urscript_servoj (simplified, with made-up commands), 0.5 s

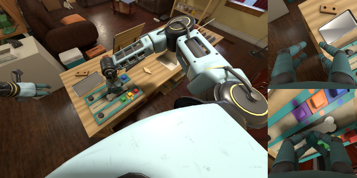R joints 93 26 -112 106 -94 69 9, 414 -58 79, 1 0 -100, -34 -94 -1, 7, tips 20 -12 129, 19 11 129, -19 6 128, -19 -9 128. L joints 104 69 -114 106 -98 54 -68, 543 302 165, 40 -13 -90, -31 -95 0, 32, tips 19 24 131, 19 -23 131, -19 -24 131, -19 24 131. Torso joints 820. Base. Camera 113 -28 602, 42 -23 -88, -47 -88 0
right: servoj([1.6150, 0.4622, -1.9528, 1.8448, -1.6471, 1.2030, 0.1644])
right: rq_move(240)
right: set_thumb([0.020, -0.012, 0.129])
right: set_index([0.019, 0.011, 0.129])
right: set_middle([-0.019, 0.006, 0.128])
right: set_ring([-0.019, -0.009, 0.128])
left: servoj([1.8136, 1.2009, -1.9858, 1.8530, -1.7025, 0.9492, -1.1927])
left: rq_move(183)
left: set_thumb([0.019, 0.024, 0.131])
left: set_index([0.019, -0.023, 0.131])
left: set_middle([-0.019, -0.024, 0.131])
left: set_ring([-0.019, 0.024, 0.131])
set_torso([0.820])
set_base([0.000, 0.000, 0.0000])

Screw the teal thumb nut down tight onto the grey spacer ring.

right: servoj([1.6058, 0.4609, -1.9555, 1.8194, -1.6445, 1.1993, 0.1411])
right: rq_move(255)
right: set_thumb([0.017, 0.003, 0.122])
right: set_index([0.023, -0.014, 0.114])
right: set_middle([-0.015, -0.012, 0.118])
right: set_ring([-0.015, 0.013, 0.116])
left: servoj([1.8123, 1.1936, -1.9857, 1.8480, -1.7020, 0.9492, -1.1906])
left: rq_move(182)
left: set_thumb([0.019, 0.025, 0.131])
left: set_middle([-0.019, -0.025, 0.131])
left: set_ring([-0.019, 0.025, 0.131])
